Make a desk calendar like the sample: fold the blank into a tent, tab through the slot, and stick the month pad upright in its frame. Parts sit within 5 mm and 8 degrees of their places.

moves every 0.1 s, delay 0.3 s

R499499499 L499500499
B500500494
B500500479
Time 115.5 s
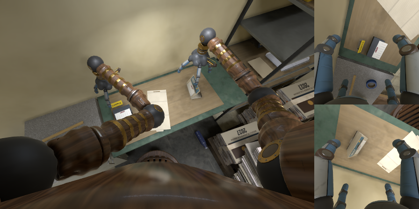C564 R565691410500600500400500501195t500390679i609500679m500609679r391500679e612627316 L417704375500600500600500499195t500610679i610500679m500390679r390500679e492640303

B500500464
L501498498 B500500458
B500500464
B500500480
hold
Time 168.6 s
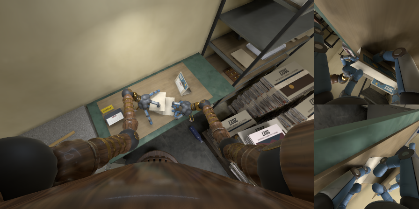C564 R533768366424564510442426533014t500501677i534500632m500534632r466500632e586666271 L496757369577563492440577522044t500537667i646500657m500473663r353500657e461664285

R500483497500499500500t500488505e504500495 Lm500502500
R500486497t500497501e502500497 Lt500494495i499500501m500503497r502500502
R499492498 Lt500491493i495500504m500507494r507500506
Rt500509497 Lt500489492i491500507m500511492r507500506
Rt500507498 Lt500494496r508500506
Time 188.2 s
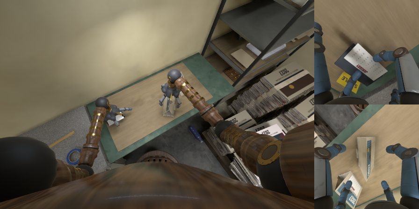C564 R524731376500600500439500579155t500410679i584500679m500585679r416500679e583660290 L412758344500600500552500415055t500538668i646500658m500463667r355500659e412670241

Rt500509500i488500500m500488500r512500500 Lt500498498m500504496
Rt500509500i488500500m500488500r512500500 Lm500505495
Rt500509500i488500500m500488500r512500500 Lm500501500
Rt500511500i488500500m500488500r512500500 Lt500497499i498500502m500503500r500500499
Rt500512500i488500500m500488500r512500500 Lt500496498i494500505m500505499r503500502
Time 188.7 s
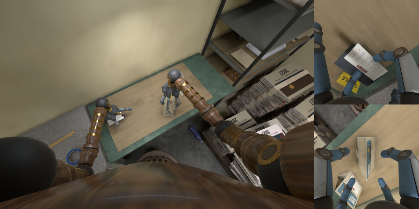C564 R524731376500600500439501579122t500424679i565500679m500566679r435500679e583660290 L412758344500600500552500415053t500537667i646500658m500464666r355500659e412670241

Rt500512500i488500500m500488500r512500500 Li492500506r504500504
Rt500512500i488500500m500488500r512500500 Lt500496498i492500506m500506498r503500502
Rt500512500i488500500m500488500r512500500 L500500499i492500506m500507497r502500502
Rt500512500i488500500m500488500r512500500 Lt500495497i492500505m500508496r505500504
Rt500512500i495500500m500495500r505500500 Lt500494497i492500505m500509496r508500506
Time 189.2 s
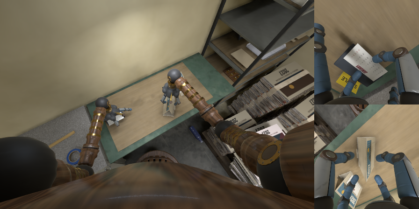C564 R524731376500600500439501579087t500442679i547500679m500548679r453500679e583660290 L412758344500600500552500415052t500535666i639500663m500464666r361500664e412670241

Rt500512500i495500500m500494500r505500500 Li492500505
Rt500509500i499500500m500499500r501500500 Li493500504r504500502
Rt500502499i492500498m500492498r508500498 Li492500504r502500501
Rt500503500i498500500m500497500r503500500 Li493500504r503500502
R501504499t500505500i496500500m500495500r504500500 Li494500503r507500504
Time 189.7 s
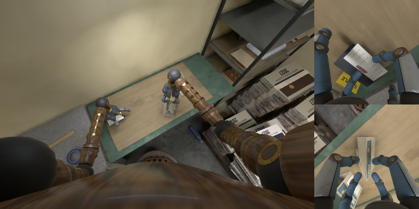C564 R524731376500600500439501579055t500461679i535500679m500535679r465500679e583660290 L412758344501600500552500415052t500536666i627500671m500464666r370500670e412670241

R501511499t500504501 Li495500503r505500503
R501518498t500505500r502500500
R502524498501500501500t500502499i497500499m500497499r503500499 Li497500502r503500501
R501523499t500501500i500499500m501500500r501500500
R501518499t500502499i498500499m500498499r502500499
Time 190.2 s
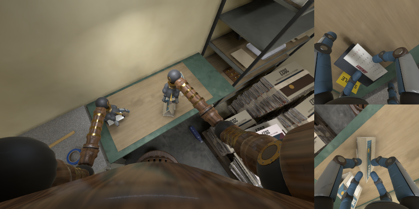C564 R524734376500600500439501579043t500467679i530500679m500530679r470500679e582661290 L412758344501600500552500415052t500536666i618500676m500464666r376500674e412670241

R501512499t500503499i497500499m500496499r503500499 Lr504500502
R500509499
R500505499 Lr504500502
Rm499498499
hold
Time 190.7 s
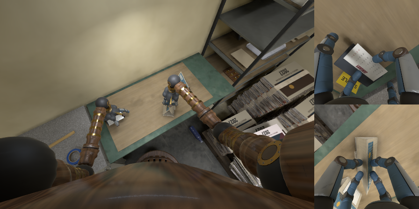C564 R524745376500600500439500579037t500471678i528500678m501527678r472499678e580662289 L412758344501600500552500415052t500536666i616500677m500464666r380500675e412670241

hold
R504501498500500503500 L500497499
R508499497501500507500 L500494499
R514497496501500512500e509506478 L501488499
R519496496501499515500 L503483499501501500500
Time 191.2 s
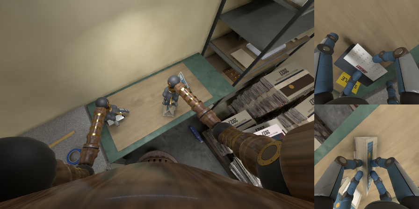C564 R525745377498600501439498579036t500471678i528501678m502527678r473498678e581662287 L412758344501600500552500415052t500536666i616500677m500464666r383500677e412670241

R521496496502500516500 L510474501501505501500e495499500
R520497496502500517500 L521469504501511501500e496499504
R520499496502500517500 L539476509502520501500e501501510
R520501497502500516500 L553487513502528501500e507502515
R520502497501500516500 L559492515503531500500e511504518
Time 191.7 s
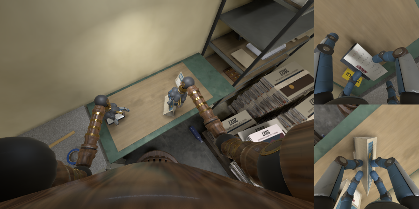C564 R532743376470595504442478579036t500472678i528502678m502528678r473499678e583667273 L416747346500600501544501410052t500536666i616500677m500464666r383500677e409669241

R520503496501500516500 L560492515503531500500e515504518
R520504496502500516500 L558492514503531500500
R518506496502499516500 L558492514504531499500
R518507496502499516500 L558492514504531498500
R518508496502500516500 L558492515503531498500
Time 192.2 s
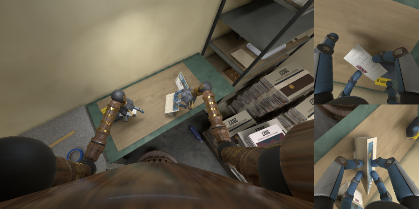C564 R542742374442581508452458577036t500472678i528502678m503528678r473499678e583668266 L447741354501600506488506401052t500536666i616500677m500464666r383500677e415671250

R517509496502500516500 L558492515503531498500
R515509496501500516500 L558492514504531498500
R512508497501500512500i497497499 L557492514503531498500
R507506498501500508500 L556492515503531498500e563493515
R502503498501500504500 L556492515503531497500e560489517
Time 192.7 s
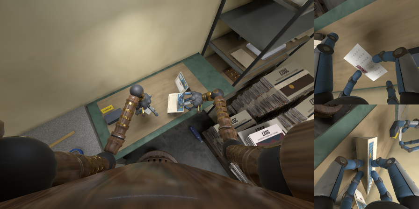C564 R550745373422561511466444575037t500472678i528503678m503528678r473499678e588666268 L476738361509599509438512422052t500536666i616500677m500464666r383500677e434672256

L556492514502531497500
L555491515502531497500
L555492515502531497500
L551497514502528497500
L542503512502523497500e530480527
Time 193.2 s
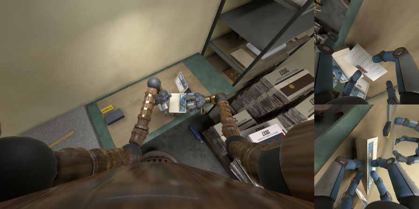C564 R552746373415552512473439574037t500472678i528503678m503528678r473499678e592664273 L512733370519598503404519478052t500536666i616500677m500464666r383500677e469666268

L524509505501514498500
L507512500
L497509498
hold
hold
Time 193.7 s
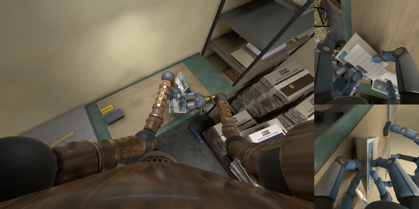C564 R552746373415552512473439575036t500472678i528502678m503528678r473499678e591664272 L530736375522597497403523513052t500536666i616500677m500464666r383500677e481658278

hold
hold
hold
hold
L497499498
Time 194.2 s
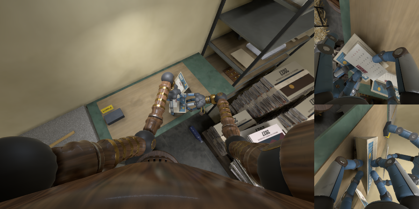C564 R552746373415552512473439575036t500472678i528502678m503528678r473499678e592664273 L530737375523597497403523512052t500536666i616500677m500464666r383500677e481658278

hold
hold
L499500499
hold
L500501499500500501500
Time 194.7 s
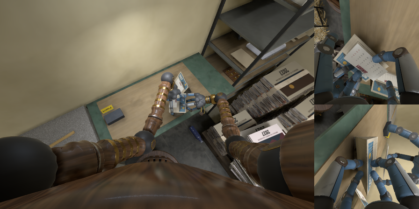C564 R552746373415552512473439575036t500472678i528502678m503528678r473499678e592664273 L530737375523597497403523512052t500536666i616500677m500464666r383500677e481659278

L502504498500500502500
L505509498500499502500
L506512498500499502500
L505513498500499502500
L503512498
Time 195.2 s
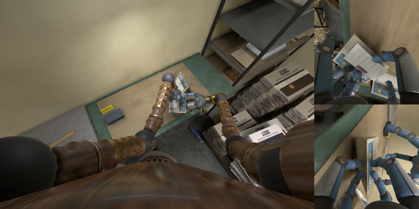C564 R552746373415552512473439575036t500472678i528502678m503528678r473499678e592664273 L531740375521598497403521512052t500536666i616500677m500464666r383500677e482658279

L501509499
L500506499
L500504499
L499502499
L499501499
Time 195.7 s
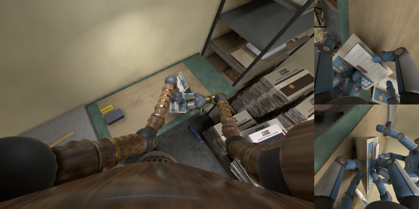C564 R552746373415552512473439575036t500472678i528502678m503528678r473499678e591664273 L533746374519598497402519511052t500536666i616500677m500464666r383500677e483657281

hold
hold
L499498499t500496498m501507497r501500500
L499497499t500498499m500502499
L498496499t500500501m500500501r499500500
L498495499t500502502m500498502r499500500
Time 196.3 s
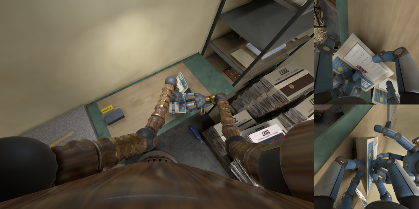C564 R552746373415552512473439575036t500472678i528502678m502528678r473499678e591664273 L533747375519598497402519511052t500536666i616500677m500464666r384500677e483657281

L497493499t500502503m500498503
L495493499i511500494r490500494
L489497499i519500490m500499501r483500490
L485501500i523500486r478500486
L490504500i515500489r482500488
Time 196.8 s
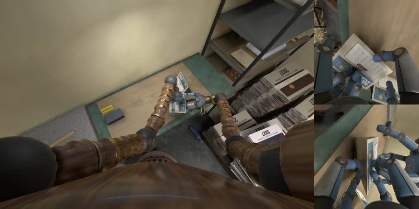C564 R552746373415552512473439575036t500472678i528502678m502528678r473499678e591664273 L532744375519598497402519511056t500538669i618500676m500462669r381500676e482657280

L497507500t500501500r488500491
L500508499i505500496r494500495
L501506499i505500496r497500497
Rt500501500r502501499 L500504498
L499502498i505500495r498500498
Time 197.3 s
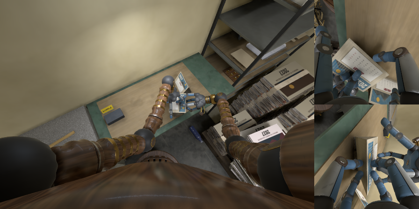C564 R552747373415552512473439575036t500472678i527502678m502527678r473499678e592664273 L529747375519598497402519511056t500538669i637500665m500462669r355500659e481658280

Ri499500500 Li505500495m500497502r496500496
Rt500502499r503501499 Li504500496m500496503
Rm500499500
Ri498499499 L500502498m500495503r497500497
L500503498
